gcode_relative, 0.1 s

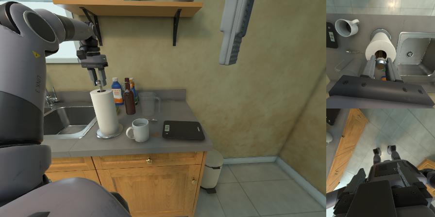R 275 48 1323, 0 0 -100, 0 -100 0, 94. L 355 664 1187, 5 5 -100, -58 81 1, 31. Camera 127 61 1324, 68 60 -43, 66 -75 0

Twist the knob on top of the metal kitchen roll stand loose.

T2 G91 G1 X-0.1 Y0.0 Z0.0 A0.0 B0.0 C0.0 S28.0
